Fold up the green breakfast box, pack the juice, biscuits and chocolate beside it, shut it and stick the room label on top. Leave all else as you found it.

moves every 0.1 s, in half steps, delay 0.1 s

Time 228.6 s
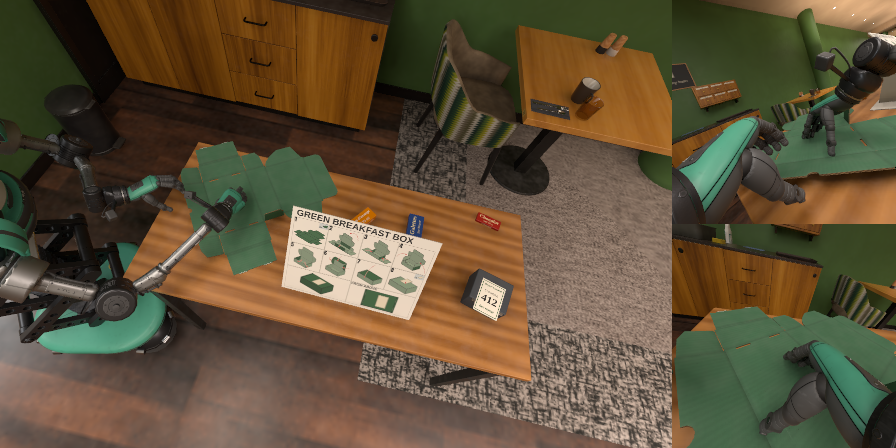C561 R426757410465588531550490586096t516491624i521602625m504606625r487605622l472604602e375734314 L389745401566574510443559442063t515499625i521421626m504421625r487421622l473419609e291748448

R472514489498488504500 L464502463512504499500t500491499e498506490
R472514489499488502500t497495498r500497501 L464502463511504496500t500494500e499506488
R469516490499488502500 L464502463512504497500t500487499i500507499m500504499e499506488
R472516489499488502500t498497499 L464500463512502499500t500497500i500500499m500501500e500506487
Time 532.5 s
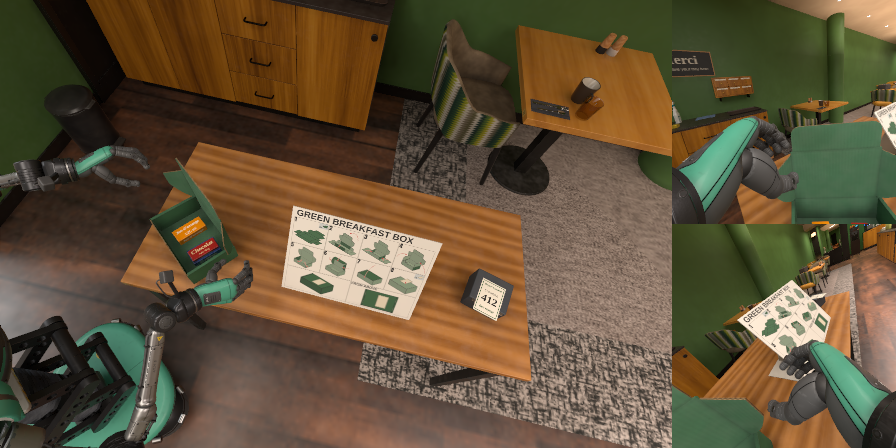C561 R452716335512548587599495489048t515515624i521579626m504578625r487579622l473581609e403736223 L386693387573569502456549425039t515479624i521426625m504425625r487425621l473423609e266715380

R509494500483530494500 L597458469551516509500
R508492502483530494500 L599462474547514509500m500501500
R509492504483528494500 L597474487534504507500e591468490
R509494504482526496500 L589488498520496505500
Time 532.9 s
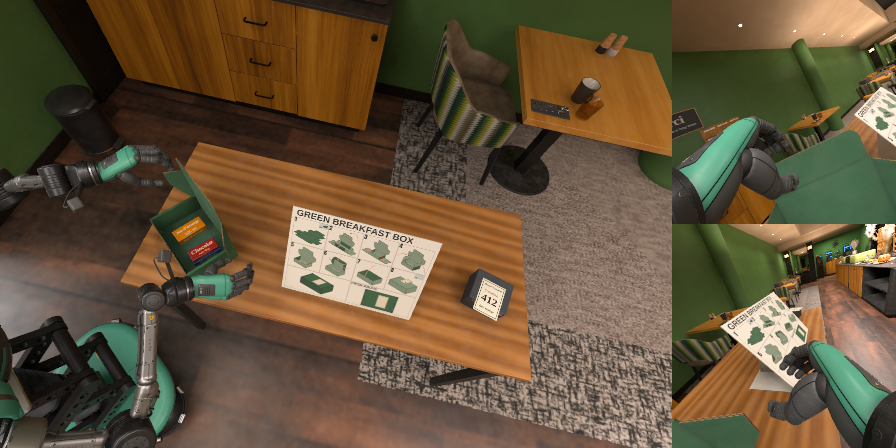C561 R455715335533557575594489468048t515515624i521579626m504578625r487579622l473581609e405736234 L407684381568571521444568453040t515481624i521426625m504425625r487425621l473423609e288710381

R504496502490516498500 L556496503
R500498500 L519500502502500501500
hold
hold
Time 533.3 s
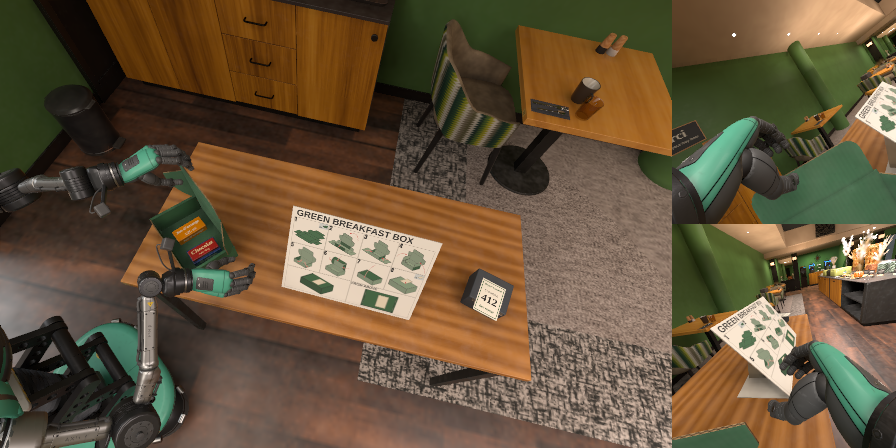C561 R457715335543562566589484458048t515515624i521579626m504578625r487579622l473581609e406734241 L419682381565570529442570459040t515481624i521426625m504426625r487425621l473423609e300706379

hold
hold
hold
R501500498 L501500503
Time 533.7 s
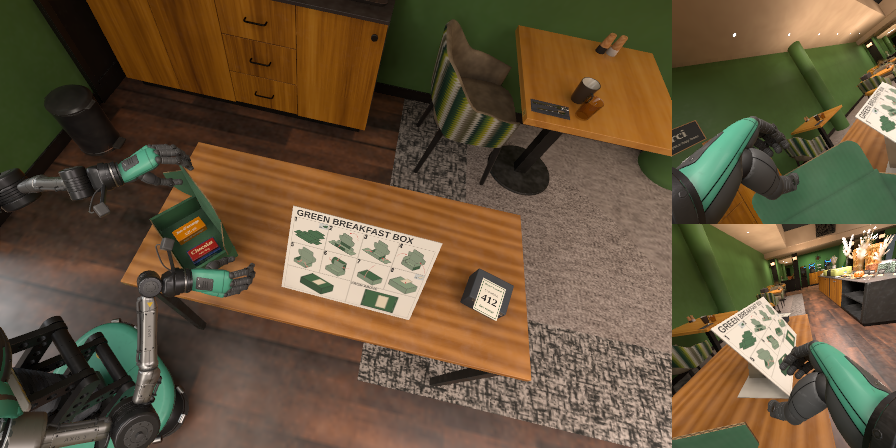C561 R457715335542562566589484458048t515515624i521579626m504578625r487579622l473581609e406734241 L419683382565570528442570459040t515481624i521426625m504426625r487425621l473423609e300706379

hold
L500500500
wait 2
L503516504t500495500i500505500m500505500r500505500l500505500
L508532506
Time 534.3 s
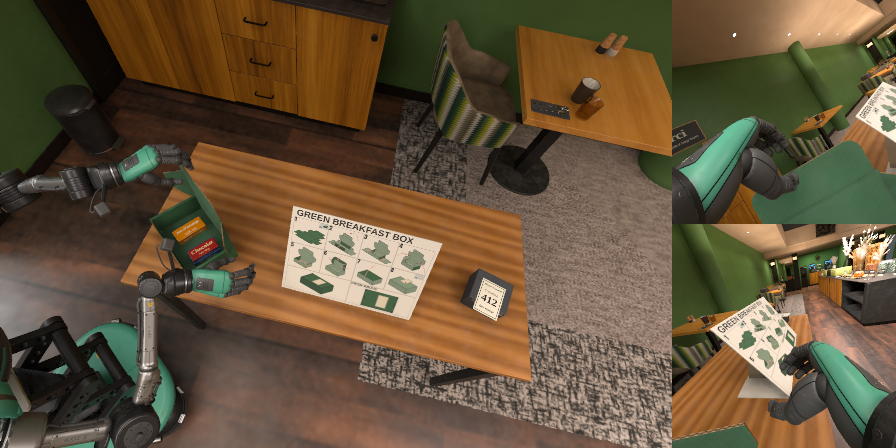C561 R457715335542562566589484458048t515515624i521579626m504578625r487579622l473581609e406734241 L419683382565570528442570459040t515481624i521426625m504426625r487425621l473423609e300706379

L512538508i500505500m500505500r500505500l500505500
L510534507t500496500i500505500m500505500r500505500l500505500
L504530502t500496500i500505500m500505500r500505500l500505500
L497526496t500496500i500505500m500505500r500505500l500505500
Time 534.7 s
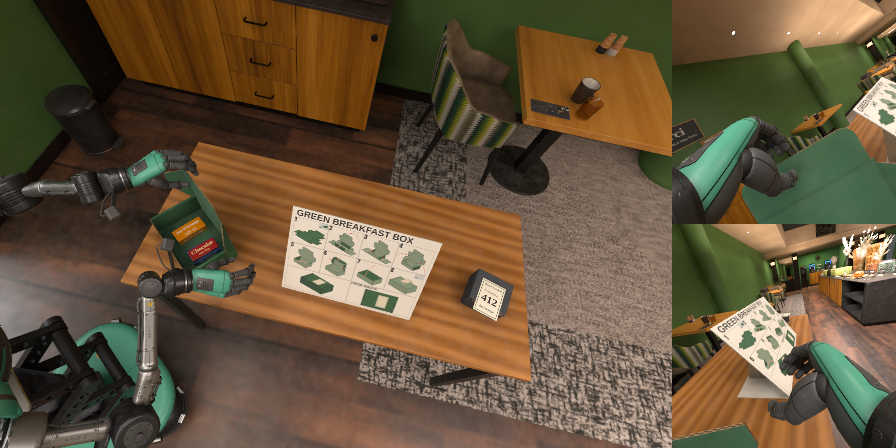C561 R457715335542562566589484458048t515515624i521579626m504578625r487579622l473581609e406734241 L422690383565570528442570459029t515475624i521432625m504432625r487431621l473429609e299709378

L492518494t500496500i500505500m500505500r500505500l500505500
L490512493t500496500i500505500m500505500r500505500l500505500
L490506493t500496500i500503500m500505500r500505500l500505500
L492506494t500496500i500499500m500505500r500505500l500505500
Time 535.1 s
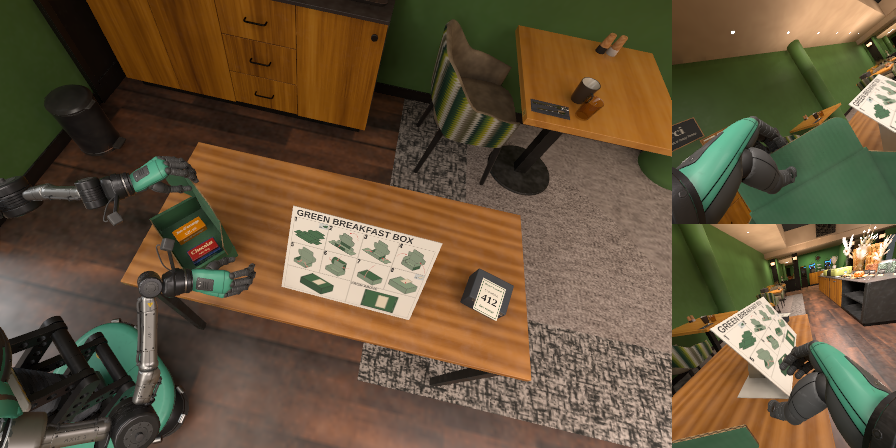C561 R457715335542562566589484458048t515515624i521579626m504578625r487579622l473581609e406734241 L420694382565570528442571459017t515471624i521438626m504439625r487438622l473436609e297712377

L493504492t500496500m500505500r500505500l500505500
L491504491t499496500m500505500r500505500l500505500
L491504491t499495500m500505500r500505500l500499500
L492504494t500499500i500501500m499500500l500501500
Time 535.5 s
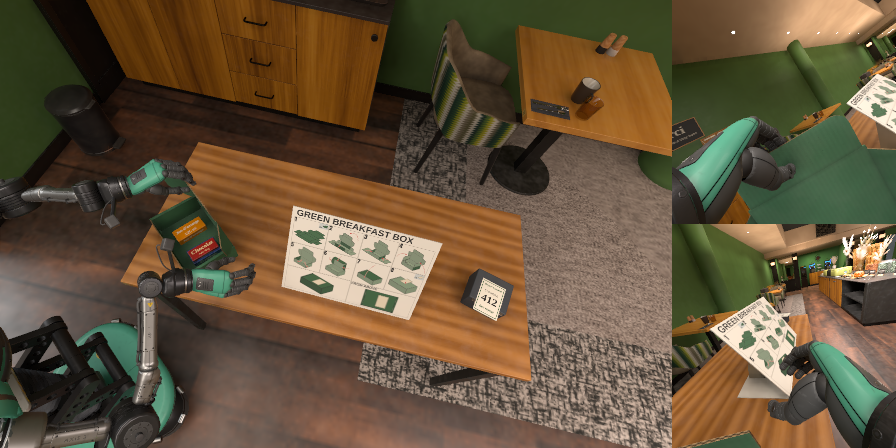C561 R457715335542562566589484458048t515515624i521579626m504578625r487579622l473581609e406734241 L419696381565570528442571459010t515466624i521437626m504445626r487444622l473441610e296713377

L495504497t501491497i500506498m500501498e494498504
Lt502483493i499511497m500504497l500502499
Lt502477490i499513496m500506497l500503499
Li499509497
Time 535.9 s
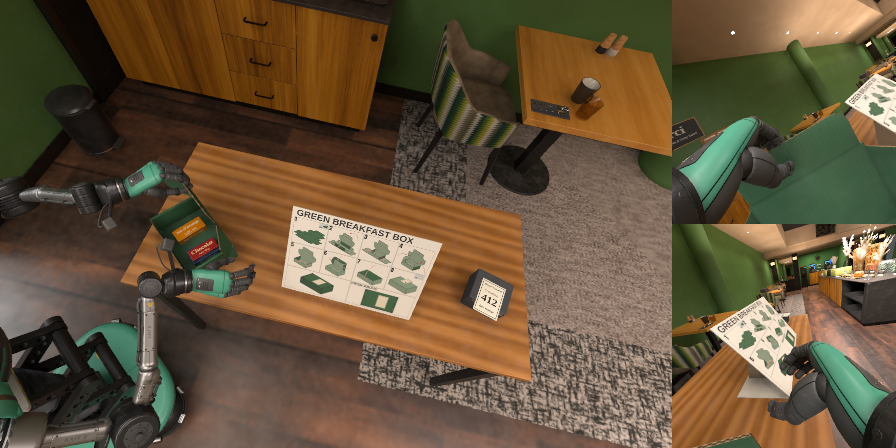C561 R457715335542562566589484458048t515515624i521579626m504578625r487579622l473581609e406735241 L417696380565570528442570459002t516461623i521442624m504447624r487447622l472441609e295713378

Li500508497m501507497r500501500
Li500508497
Lm501507497
Li500508497r501502500
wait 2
Lt502480491m500508496r500504498
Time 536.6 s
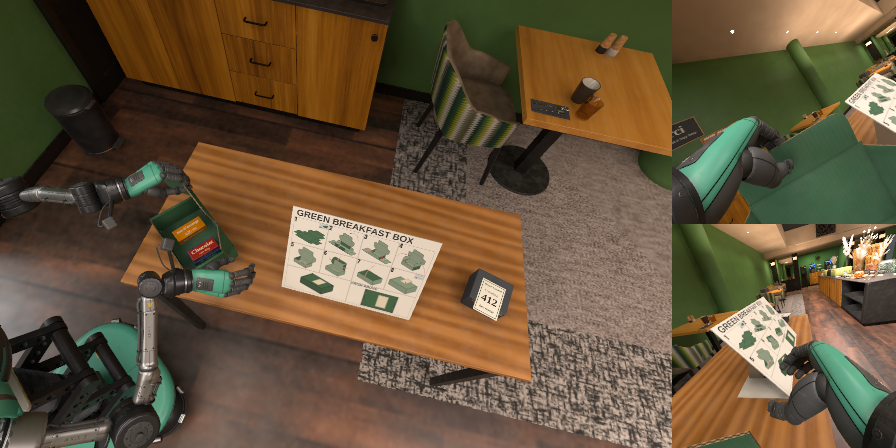C561 R457715335542562566589484458048t515515624i521579626m504578625r487579622l473581609e406735241 L417696380565571528442570459000t516460623i521444624m504448625r487449622l472443609e295713378

hold
L500496496
hold
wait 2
L494508495508500488500
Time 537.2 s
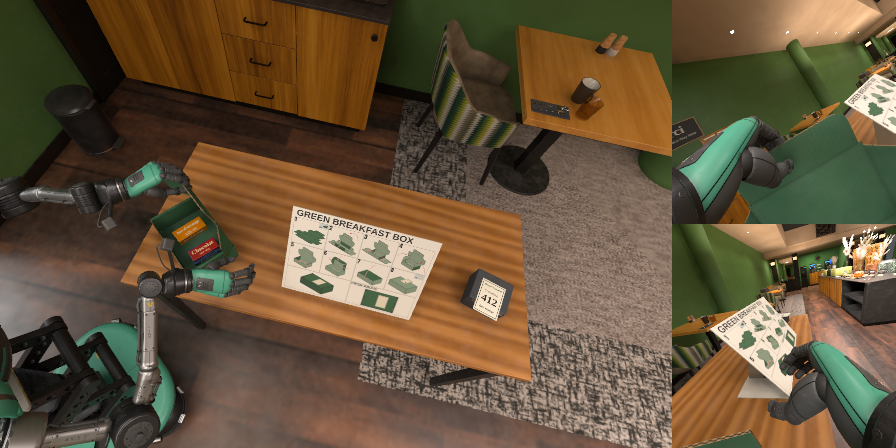C561 R457715335542562566589484458048t515515624i521579626m504578625r487579622l473581609e406735241 L417696380565571528442570459000t516460623i521444624m504448625r487449622l472443609e295713378

L486518491517500477500
L484524488521498475500
L486530491521498475500
L491534496521498475500
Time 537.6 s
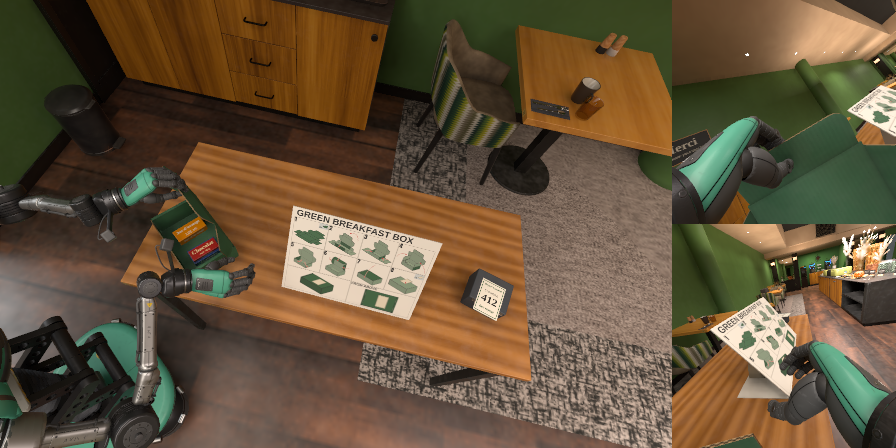C561 R457715335542562566589484458048t515515624i521579626m504578625r487579622l473581609e406735241 L415698377575556535453583468000t516459623i521444624m504448625r487449622l472443609e290720376

L495538497521498475500t501481492i499509497r501504498l501502500e476554471
L497542501520500476500t501483493e480554464
L499546502520500476500t500484494m501510495r502506497e483558456
L502548505518498475500t500487495i499511496m501512494r502508496l501503499e490556451
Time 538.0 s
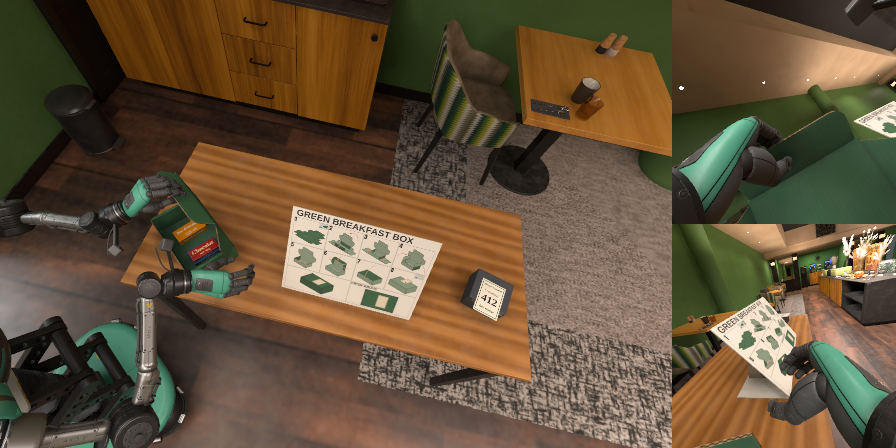C561 R457715335542562566589484458048t515515624i521579626m504578625r487579622l473581609e406735241 L413701376584534542470594483000t517455621i521442625m504445626r487447622l473443609e285730370

L504550506517498477500t501484493m501509496r501505498l500502500
L506538507509500486500
R503500504498500499500 L505524504
L503514504
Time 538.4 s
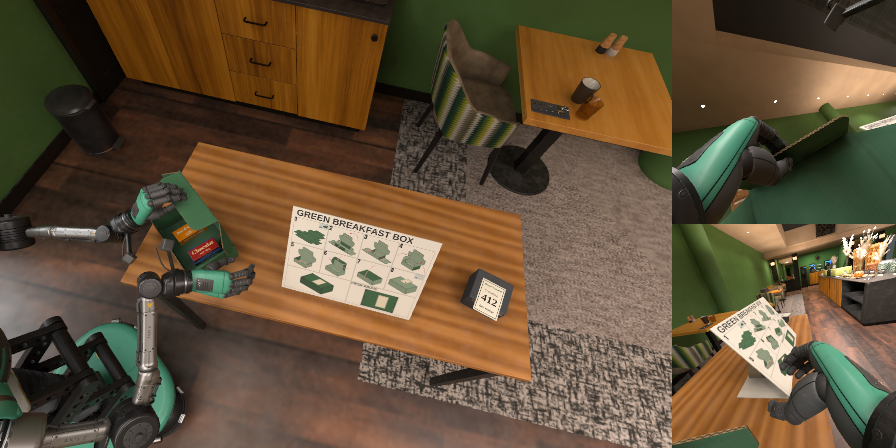C561 R457715335542562566589484458048t515515624i521579626m504578625r487579622l473581609e406735241 L413706376587518545483598494000t516457622i520444624m505444626r487445623l473445609e284739363

Lt502482491i500509497l500501500
Lt501486494i500506498m500507497r501505498
L502514501496498503500t500495498i500502499m500503499r500502499
L502518496496500505500t500501500i500499500m500499500r500499500l500499500
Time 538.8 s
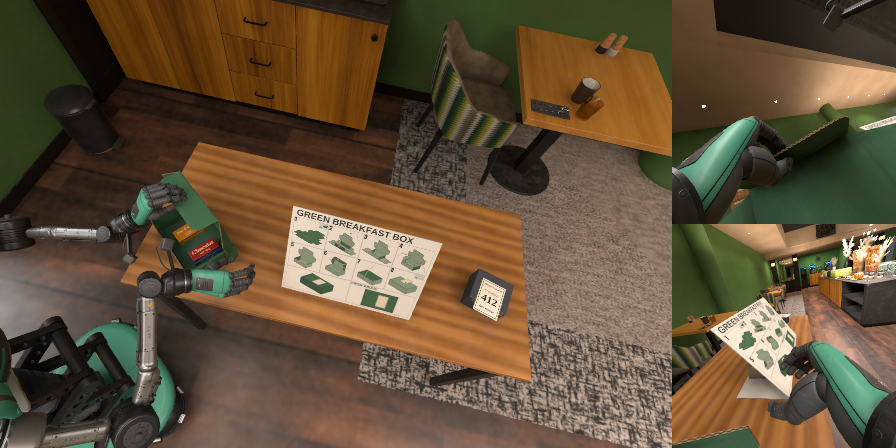C561 R457715335543562566589483458048t515515624i521579626m504578625r487579622l473581609e406734241 L413706376587517546484598494000t516457622i521443625m505444626r487445623l473445609e284739362

L501520494495500506500t500501500m500499500r500499500l500498500
L502518492493500506500t500502500i500499500m500499500r500499500l500497500
L502516490492500507500t500503500i500499499m500500499r501499499l500496500
L502516487491500509500t500507501i500495500m500495499r500496499l500493500
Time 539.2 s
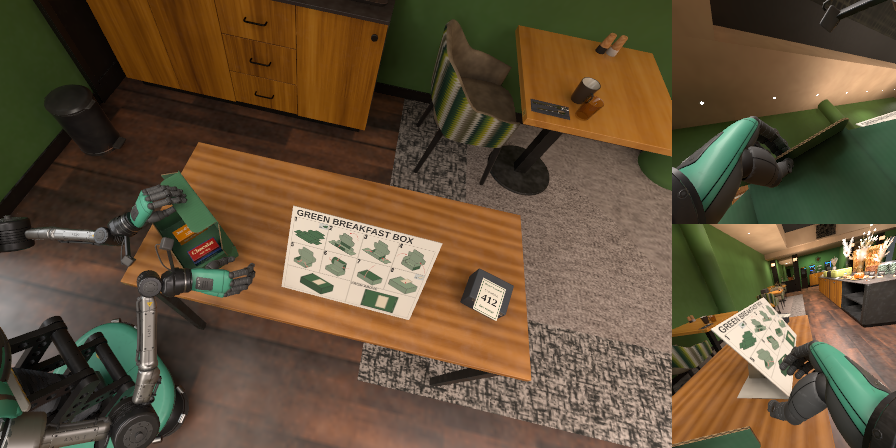C561 R457715335543562566589483458048t515515624i521579626m504578625r487579622l473581609e406734241 L412708375587521545481598491004t516459623i521440625m505439627r486441624l473443609e283740362

L501518489488500516500t499514501i500488500m500491499r501491499l500490500
R500502500 L500520491483500521500t499519502i500481500m500486498r500486498l500485500
L499520493479500525500t499519501i500478499m500483497r502482497l500487501
L498520495476502526500i500483499m500487497r502487496l500488500
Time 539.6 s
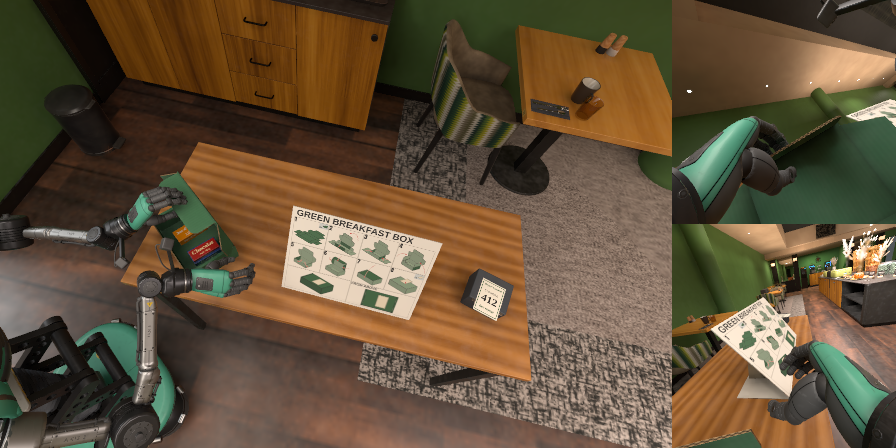C561 R457715335543562566589483458048t515515624i521579626m504578625r487579622l473581609e406734241 L412711373584532544472595484030t515472624i521427625m504427626r487429623l473432610e282739363

L500520496476502526500i500497500m500493497r502492497l500494500
L503520499478500527500t500503500i500506501m500500499l500496499
L504520500478500527500i500509501r501498500e514468527
L505520503478500527500i500510501m500507501r500501500
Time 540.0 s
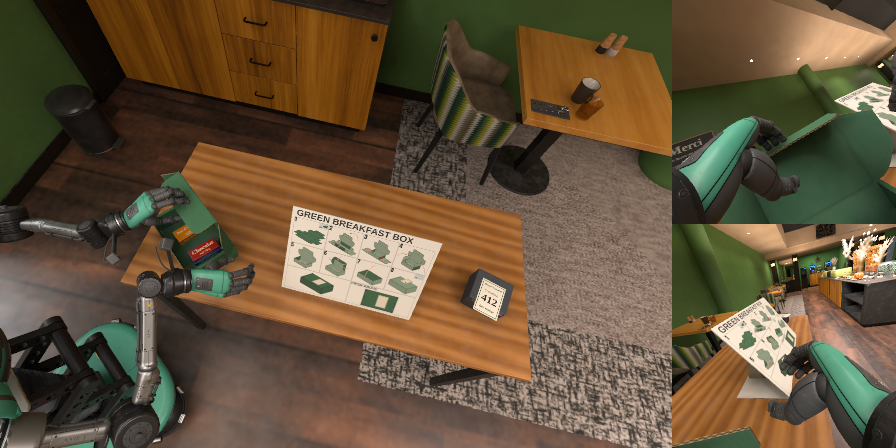C561 R457715335543562566589483458048t515515624i521579626m504578625r487579622l473581609e406734241 L411714372575555536454583468057t515484624i521414625m504411623r489413619l473419609e283734367

L507522503477500529500i501511500m500509501r499506502l499500500
L507522503478500527500i500509500m500512501r499508502l500501500
R502500501 L505516504485500517500r499506502l500501500
Li500499500m500511501
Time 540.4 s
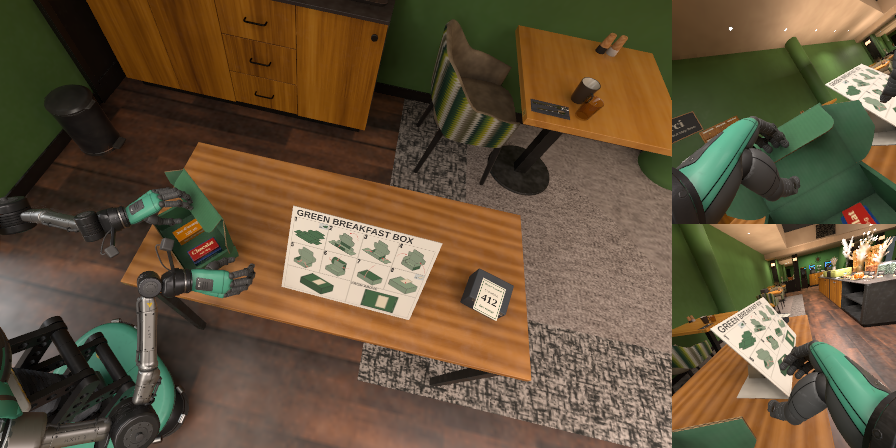C561 R457715335543562566589483458048t515515624i521579626m504578625r487579622l473581609e406735241 L411717372564572527441569458049t515485624i521425625m504417624r488419621l473419609e287728371

L499506502i500497500m500507501r500502501
Li500497500m500502501r500503501
L498500499i500498500m500499501
L487478490r500503500
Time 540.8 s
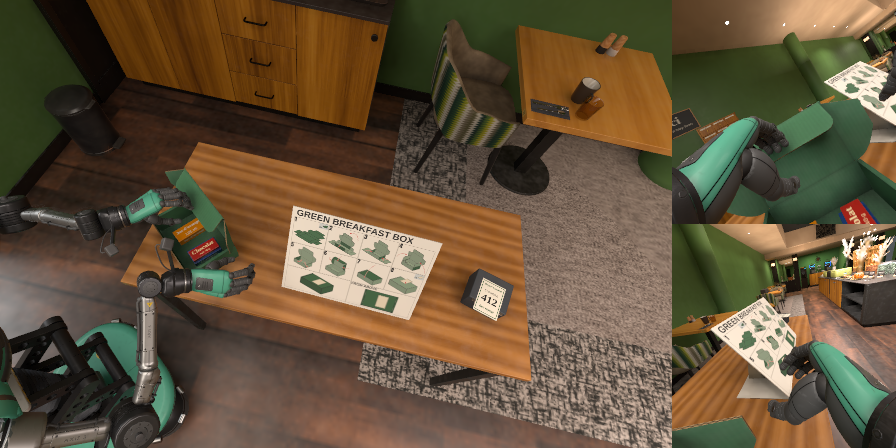C561 R457715335543562566589483458048t515515624i521579626m504578625r487579622l473581609e406734241 L411718372563573526440567457047t515485624i521423625m504424625r488420622l473419609e287728372

L476450480m500498500
L476426480r500500499e509470518
L477416491496500500500m500499500r500499500
L450436525479496499500
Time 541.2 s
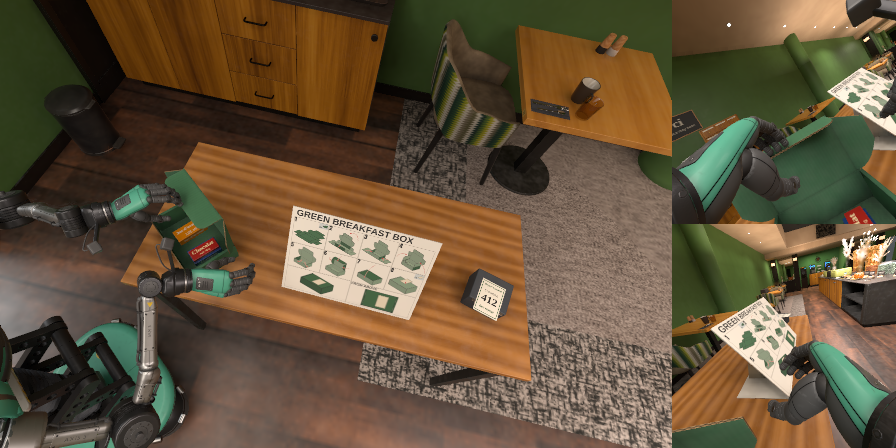C561 R457715335543562566589483458048t515515624i521579626m504578625r487579622l473581609e406735241 L407706368563573526440567456048t515485624i521422625m504422625r488422621l473419609e288724374

L417462558458490495500
L400478574448490493500e401488517
L403486582448496493500
L419504592452510493500
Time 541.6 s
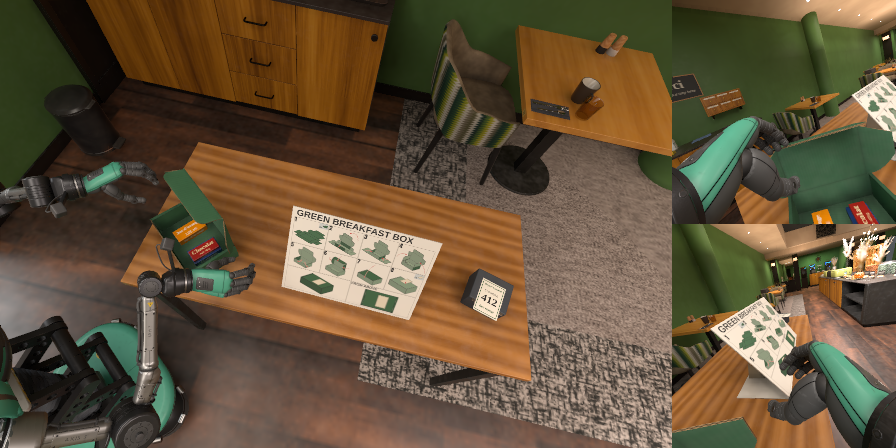C561 R457715335543562566589483458048t515515624i521579626m504578625r487579622l473581609e406734241 L389698380565576506445552435048t515485624i521422625m504422625r488421622l473419609e276721378

L435520600456524490500
L450528605461528488500
L463532606467522486500
L483534592473496487500
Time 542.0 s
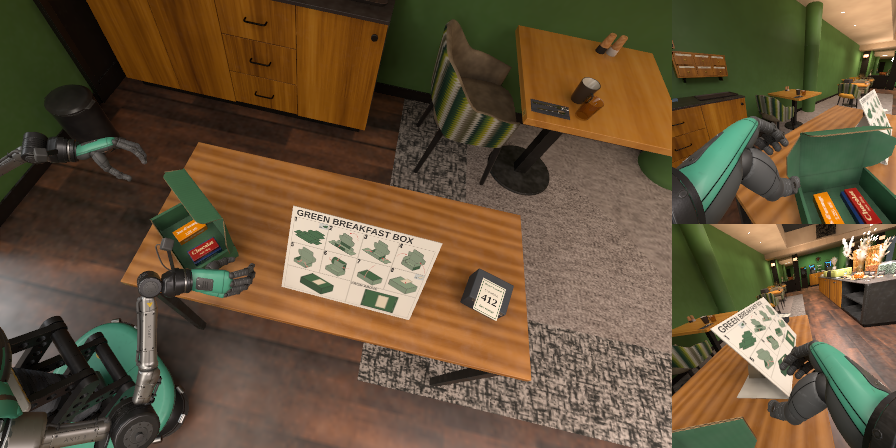C561 R457715335543562566589483458048t515515624i521579626m504578625r487579622l473581609e406734241 L376702401568568473438535430048t515485624i521422625m504422625r488421622l473419609e255716377

L500536571477466491500
L509532546484450497500
L512526530489446499500
L516522523493444501500
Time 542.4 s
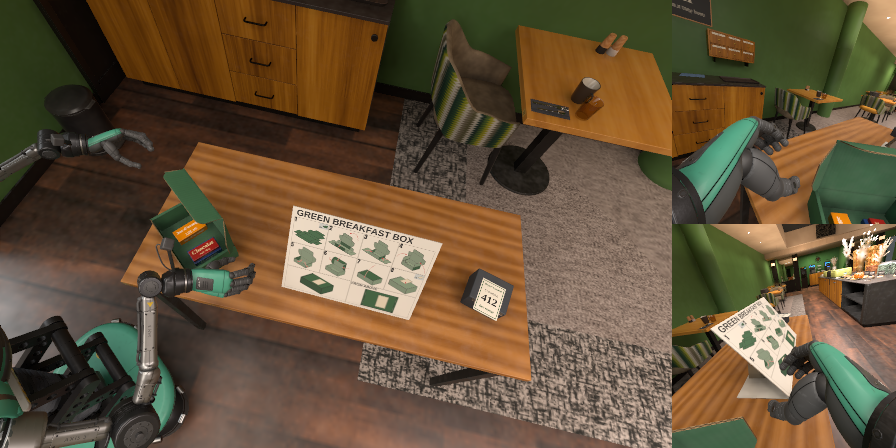C561 R457715335543562566589483458048t515515624i521579626m504578625r487579622l473581609e406734241 L376708415577560478454527415048t515485624i521422625m504422625r488421622l473419609e254719375

L517520519493444501500
L516518517493444501500
L517516515493442501500
L518516513493442501500
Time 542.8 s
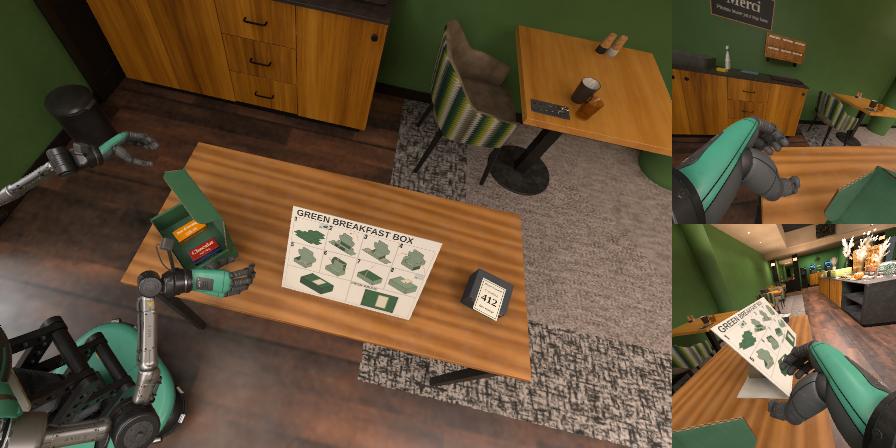C561 R457715335543562566589483458048t515515624i521579626m504578625r487579622l473581609e406734241 L379714422579561510497520402048t515485624i521422625m504422625r488421622l473419609e264728372

L517516510493448501500
L512508503496466500500
hold
hold
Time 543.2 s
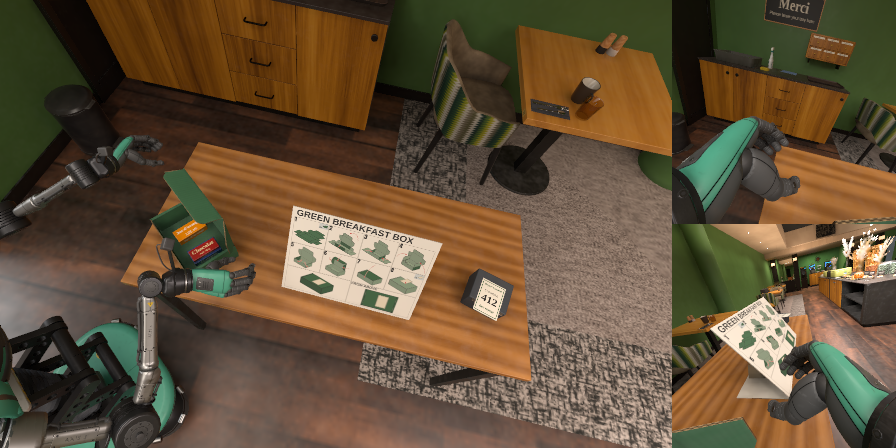C561 R457715335543562566589483458048t515515624i521579626m504578625r487579622l473581609e406734241 L382717425572562530526516405048t515485624i521422625m504422625r488421622l473419609e279733369

hold
R499500515 L512498484
R500502529 L525500470e521500497
R499502535 L531502464e526502497
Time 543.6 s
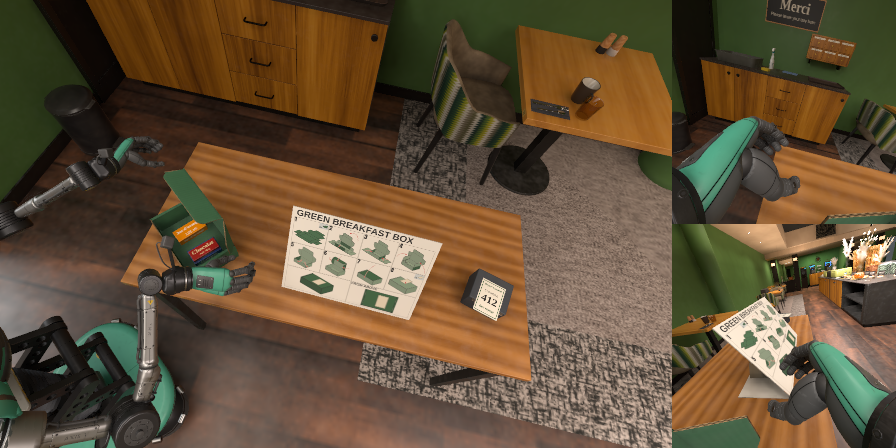C561 R457715337543562566589483458048t515515624i521579626m504578625r487579622l473581609e406734242 L383716422572562531526516405048t515485624i521422625m504422625r488421622l473419609e281733369

R497500534 L528502465500498500500e526504492
R483498521 L516500470
R471498506 L506498474
R465500499e497504501 L500500476
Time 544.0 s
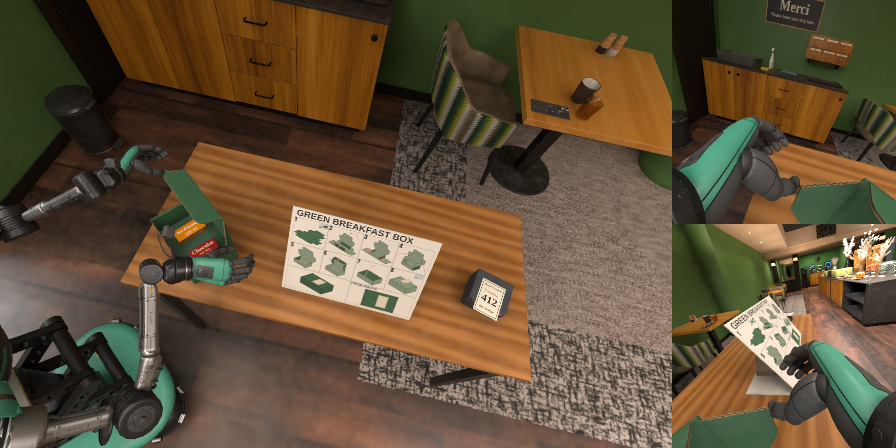C561 R455715343543562566589483458047t515516624i521579626m504578625r487579622l473581609e405734248 L388717416572562531527517405048t515485624i521422625m504422625r488421622l473419609e286733368

R465498503e497502501 L501498479
R466500506502498501500e496504505 L505500480500502500500
R466500510502496501500t500498500 L508500479500504500500
R469500514500492500500t500497500 L508500479501508498500t501501500
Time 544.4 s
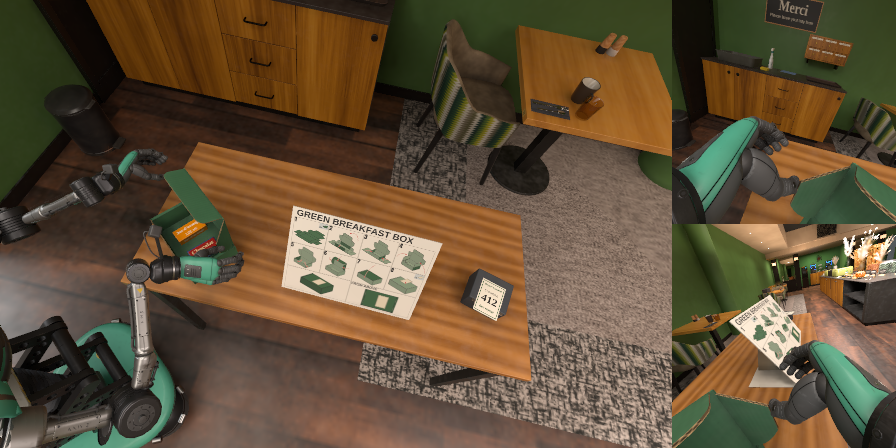C561 R447715343542562567590484459046t515517624i521579626m504578625r487579622l473581609e404735249 L389717411572562531526517405048t514484624i521422625m504422625r488421622l473419609e286734367

R472498518501486498500 L509498482501514498500
R482500518504476497500t501496500 L511500490502524496500
R495500515504468497500 L513500495503532495500
R500500513504464495500t501496500 L515498496504536495500e460490514
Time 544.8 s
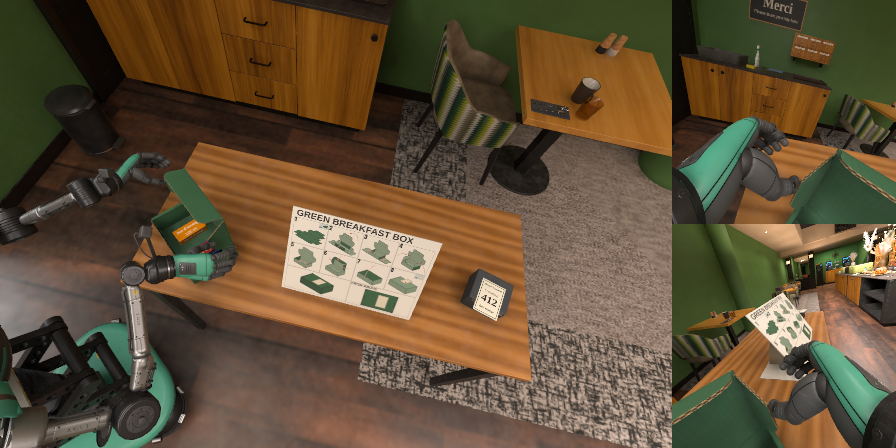C561 R442715347533560573594483471047t515516624i521579626m504578625r487579622l473581609e403736248 L391717408577560521513517402047t515484624i521422625m504422625r488421622l473419609e284735366

R500500513504464495500 L515498496504536495500
R499500515504464495500 L514498498504536495500t501502500
R499498515504462495500e517486459 L514498498504538497500
R500498513502464496500e520480463 L514498498504538497500t502502500
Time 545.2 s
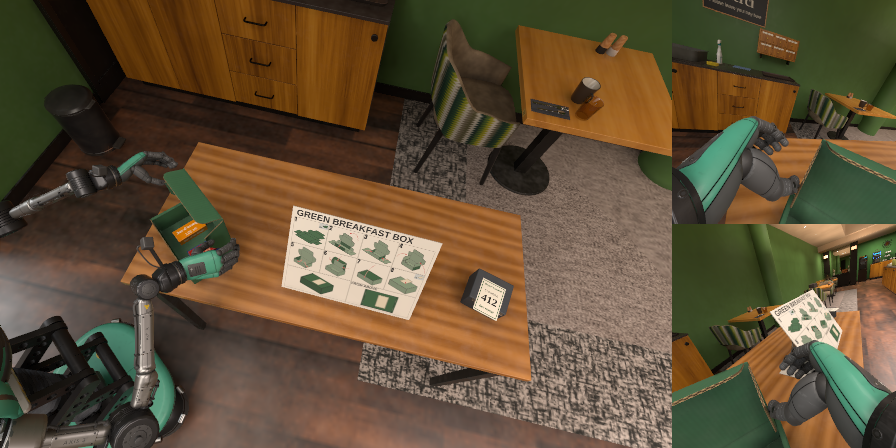C561 R442715351514557581598480497048t515515624i521579626m504578625r487579622l473581609e405735239 L395717406582558501487520403048t515484624i521422625m504422625r488421622l473419609e277733369

R502498514501464494500 L514498498505536498500
R500498513501462494500 L512496497507536499500
R500500513501464494500 L513496495507538499500
R498498513499464493500 L513496495507536499500t502502501
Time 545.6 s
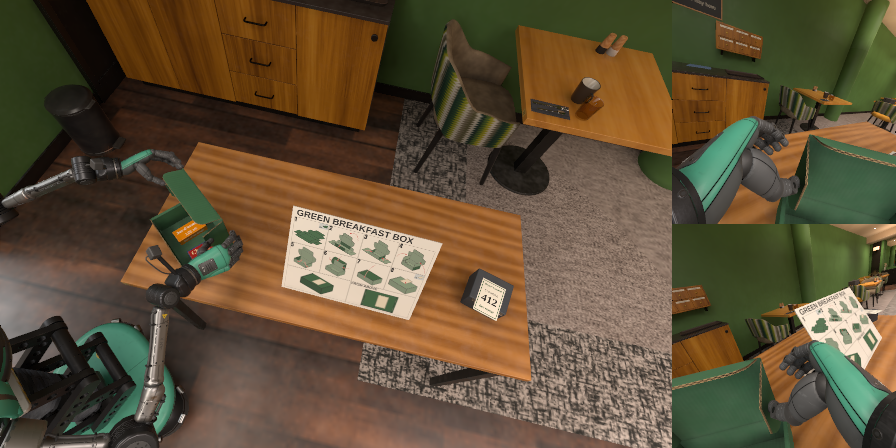C561 R441715354494557582594475524048t515515624i521579626m504578625r487579622l473581609e410730232 L398716405580558481461525411048t515484624i521422625m504422625r488421622l473419609e272727374

R498498513497464492500 L512496497507536499500
R498498513497464492500 L512498497506536501500
R498498513497464492500 L512498497508536502500
R500498513497464492500t502499501 L513496495510536502500
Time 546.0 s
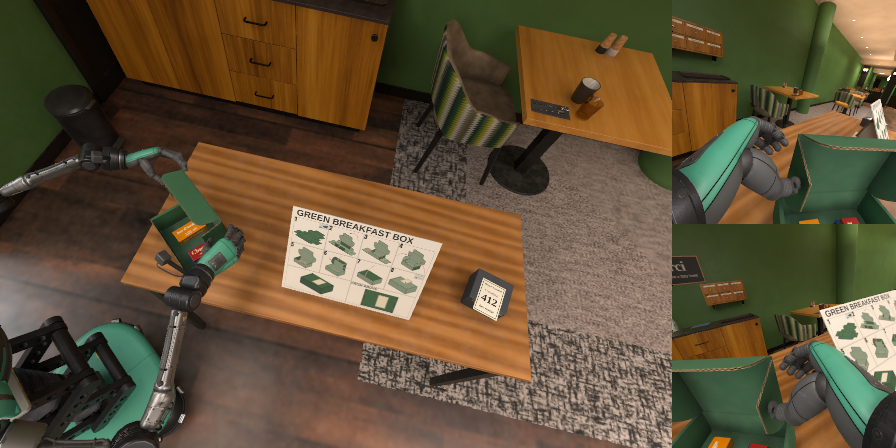C561 R440714357476559577582470549049t514514624i521579626m504578625r487579622l473581609e414723229 L400716404572559463439529427049t515486625i521422625m504422625r488421622l473419609e272720378

R500498513495466491500 L513496495510536502500
R498498513494466490500 L512496493510536502500t502500500
R495498511495466491500t501501500 L511498492510532502500
R497496507498478495500t501502500 L507498494508520502500t501499499
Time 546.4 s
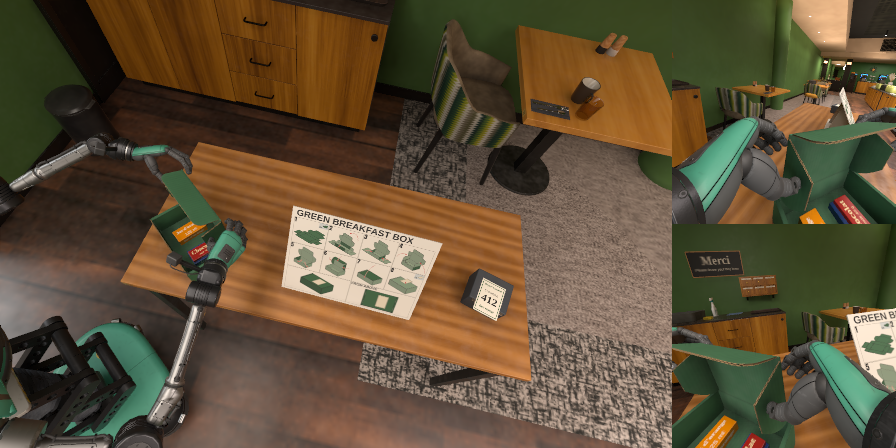C561 R440714359461564566564467569051t515513625i521579626m504578625r487579622l473581609e418716231 L403715403559564450421533448049t515486625i521422625m504422625r488421622l473419609e280717379

Lt501499499
Rt501503500
Lt501499500
Rt501503500
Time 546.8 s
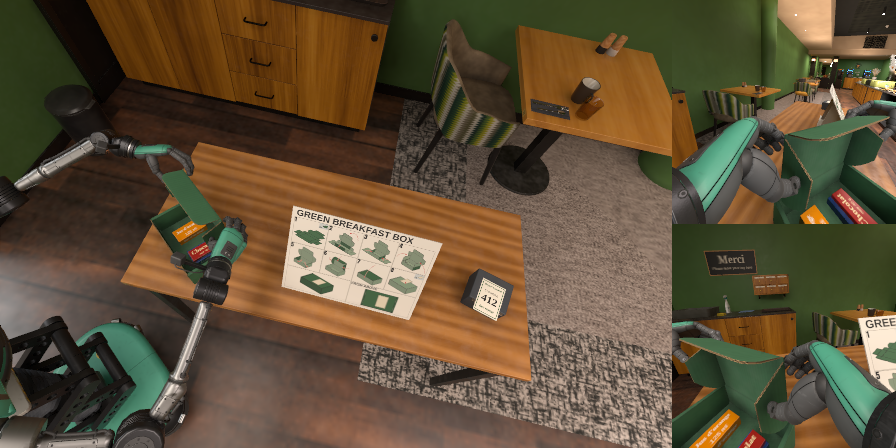C561 R439714360458565563559467573049t515514625i521579626m504578625r487579622l473581609e419715234 L403715402556565449418533454049t515485624i521422625m504422625r488421622l473419609e284716379

R496500498t502503499 L499500497
R484506488501500498500 L486506487501500498500
R471512477504502495500 L474512475503500495500
R466516475509502491500 L467518471506500492500
R466522475510500489500 L467522471510500489500
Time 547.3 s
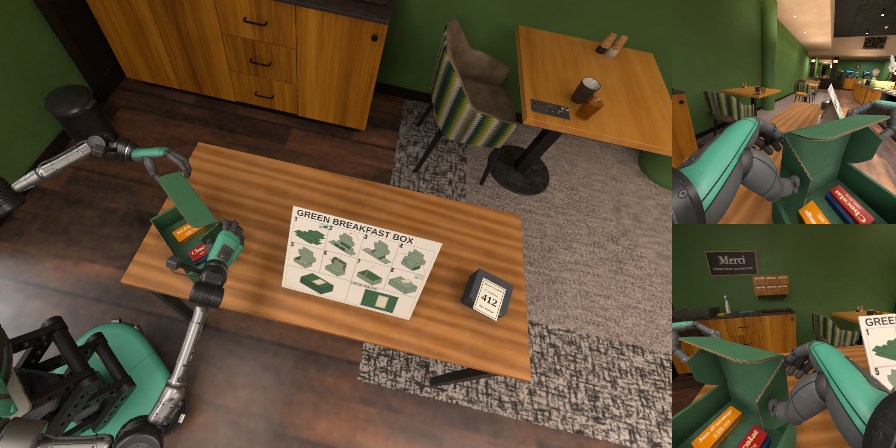C561 R436715357459565564559465573046t515517624i521579626m504578625r487579622l473581609e418716230 L400717400557565449419535454048t515484624i521422625m504422625r488421622l473419609e280719379

R467528476510498487500 L471528473513502486500
R469530476513500486500t501499501 L474530476514502485500
R473532478514500485500i500498500 L475532479512500484500e457526479
R475534479514498485500t501498501 L476534480511500485500t501500501
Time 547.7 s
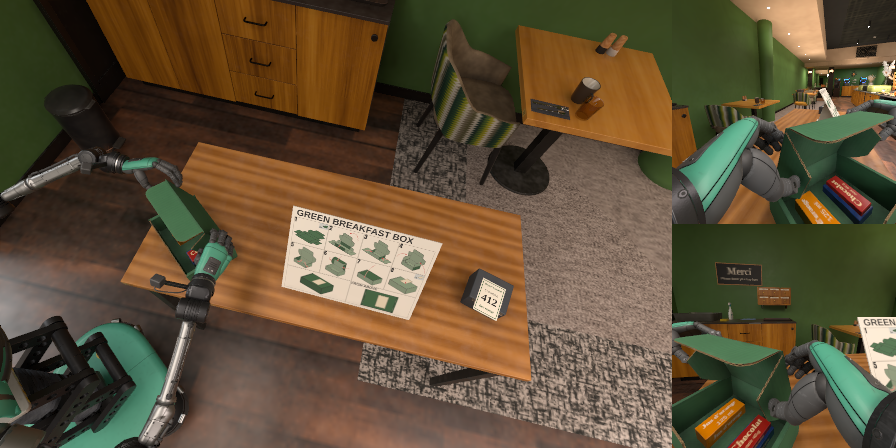C561 R430721352466563570555453569047t515517624i521580626m504578625r487579622l473581609e415719220 L394722394563563455422547458048t515484624i521421626m504422625r488421622l473419609e269725375

R477538483511498485500 L480538482511500485500
R480542486511500485500 L484540483512502484500i500501500
R484542488511500485500i499497499e494498480 L486542487511502485500
R485542490510500487500e508476484 L487540490510500487500t501501500
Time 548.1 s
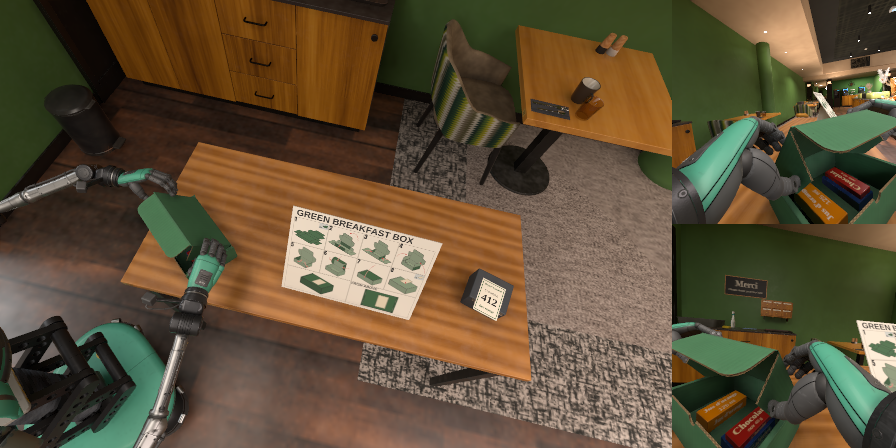C561 R426728348473559576549440564049t515515625i521580626m504579625r487579622l473581609e412722214 L390730391570559461429560463048t515485625i521421626m504422625r488421622l473419609e263732369

R492528494508500493500t502500499i499497499e511476492 L492524494506500492500
Ri500497500 L499508497
L503502499500500500500
Rm501498500
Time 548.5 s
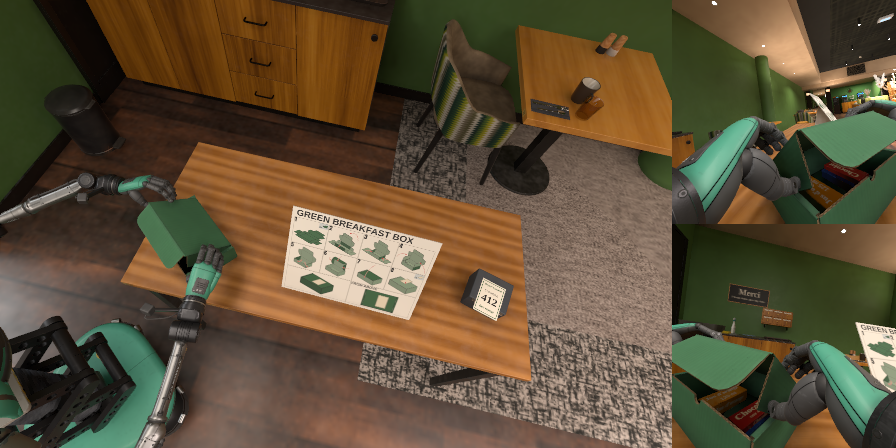C561 R424733347477556580545433560050t515514624i521579625m504580625r487579622l473581609e413718211 L388735389574557463433566466050t515486625i521422626m504421626r488421622l473419609e262737364

Lt500498499
Rt502498500i500501500m500501500r500504500l500504500 L497498501
R499500502497500496500t501496501i500503501m500503500l500505500e491516500 L488488512
R500498500494500493500i500504501e482530500 L478474523501498503500
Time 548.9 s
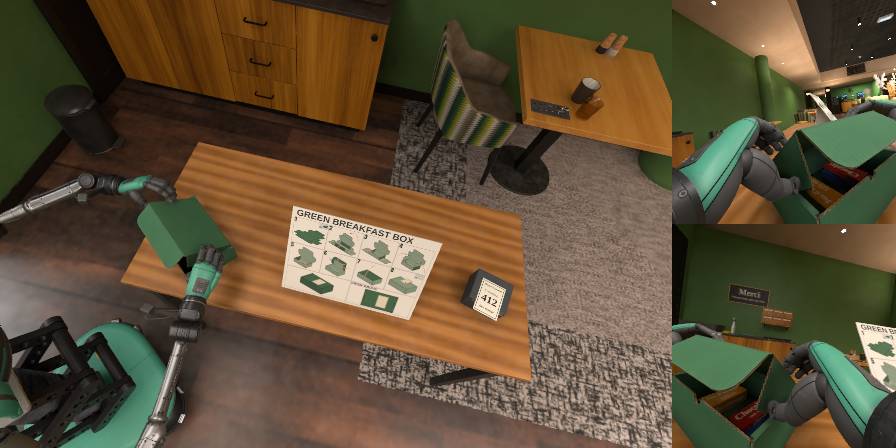C561 R424733347477556579545434560050t515514624i521578625m505580625r487579622l473581609e413718211 L388735389574557463433566466050t515486624i521422626m504421626r488421622l473419609e262737364

R499496497494500493500t501497500i500503500m500502499 L474454518500492509500
R500496496497500492500t501498500m500501500 L476436504500486513500
R500498496497502492500 L479426488500482518500e443396555
R501500494496502494500 L482424478501482521500e453394548
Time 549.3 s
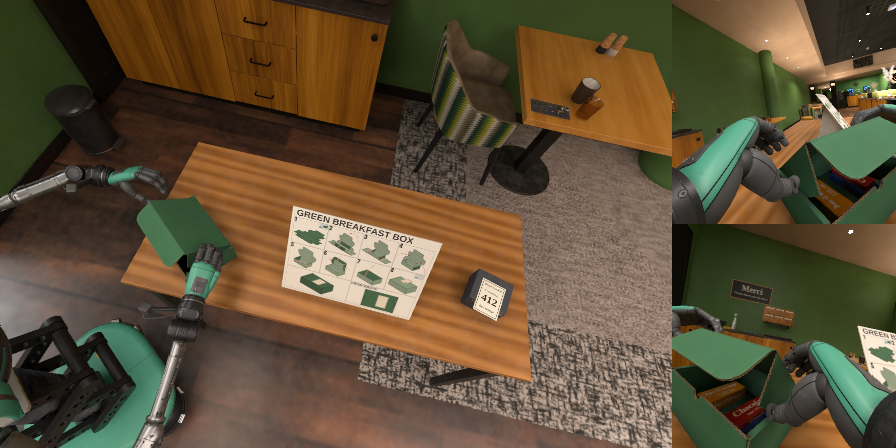C561 R424733346480560578541433562058t516510624i521584626m504583625r487583622l472586609e411722211 L383726393572561468431562463048t515484624i521422626m504422626r488421622l473419609e255728370

R498502495498500495500 L491444463503480521500e480440524
R500502496498500495500t499504500i500497500r500496500l500495500 L505468443508480521500e510494507
R502504496t499511500i500495500m500497500 L517486433510478520500e535524501
R501508498t500516498i500492499m500496499 L525500423511478519500
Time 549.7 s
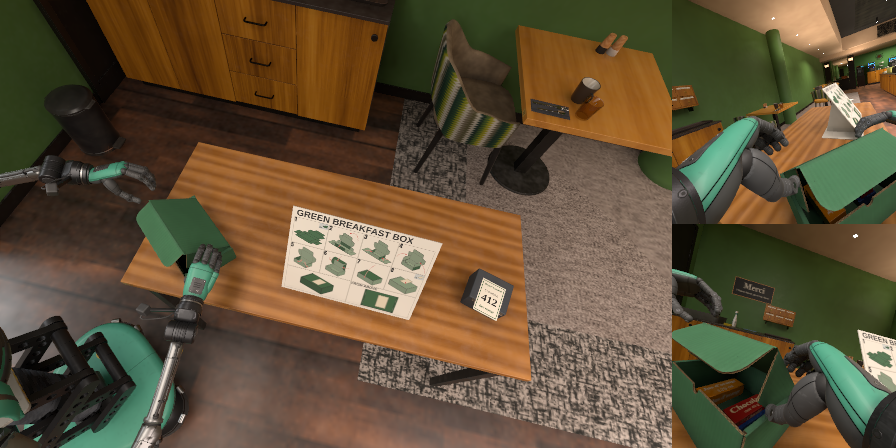C561 R424733345483562577538433563060t516510625i521585625m504584625r487582622l472584609e409724210 L381715385565573480427552455048t515484624i521422626m504422626r488421622l473419609e250715376

R500510500498500499500t500498500i500497500m500499500r500503500l500504500 L531512413514480518500
R501510498i499498500m499500500r500504500 L533518407516480518500
R501510498 L531516415516480518500
L520510448510488511500
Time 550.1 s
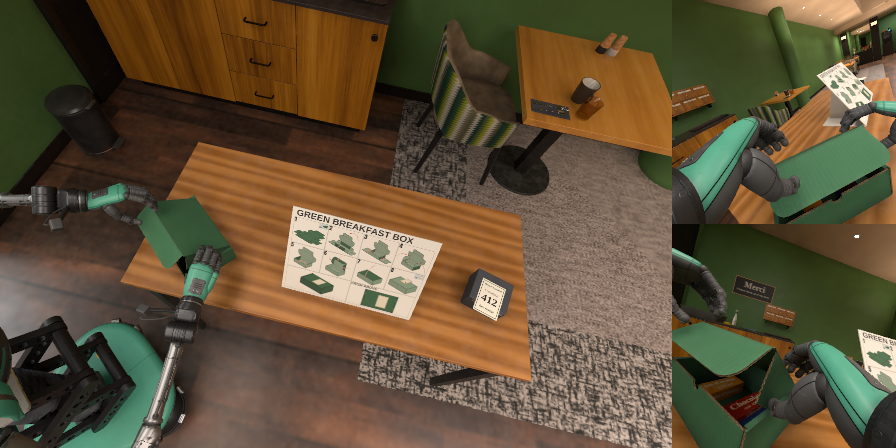C561 R424734345484563576538432563054t515515624i522584625m504583625r487582622l472585609e409724210 L386717367556583497428547449048t515484624i521422626m504422626r488421622l473419609e266725375

Rt499496500i499497500m500499500
Rt498495500i499496500 L500502500
Rt498494500i499495500 L499500502
Rt498493500i500495500
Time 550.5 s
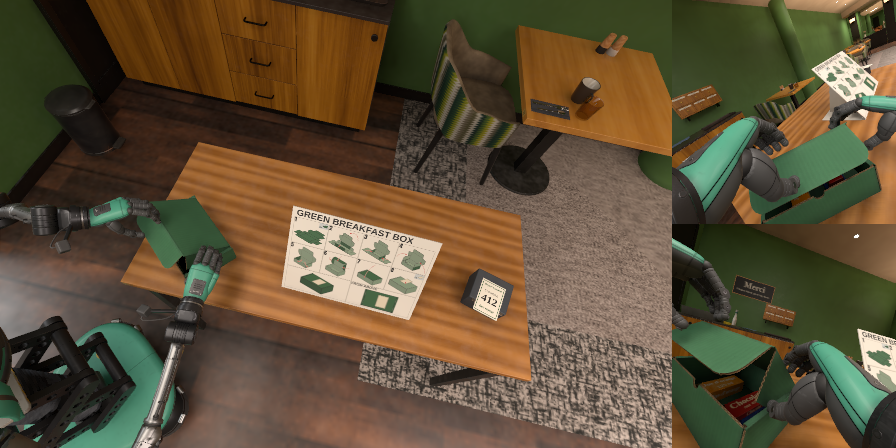C561 R424735345484563576538432563054t516514624i521585625m504583625r487583622l472585609e409724210 L389719360552586504428545447048t515484624i521422626m504422626r488421622l473419609e274728373

hold
Rt498492500i500495500 L501500503
Rm501499500
Rt498491500i500494500
Rt497491500
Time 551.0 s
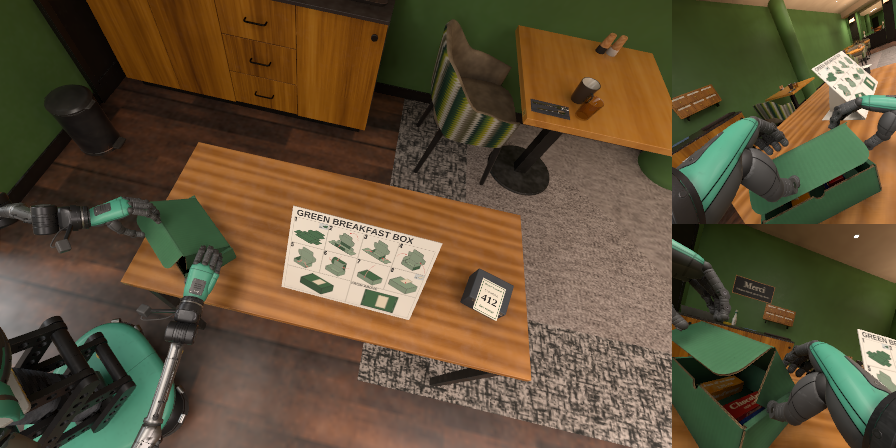C561 R424734345484562576538432563054t516513624i521584625m504583625r487583622l472585609e409724210 L389719361552586503428545447048t515484624i521422626m504422626r488421622l473419609e274727373

Rt497490499
hold
Rt497490499 L502508505
L507520512499502502500
Ri500494500 L511528514
Rt497490500 L513530515496502503500
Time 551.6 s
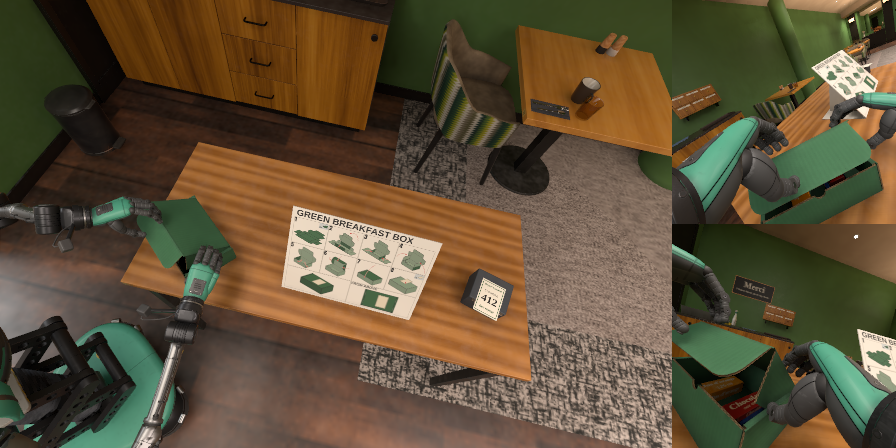C561 R424734345484562576538432563056t515512624i521583625m504582625r487583622l472585609e409724210 L390721362551586503428545447048t515484624i521422626m504422626r488421622l473419609e274728373

Rm500500499 L516530517496502503500
Ri499495500m500501500 L520528518496500503500t499500501
L523526517497500505500
Ri499498500 L525522518497500505500
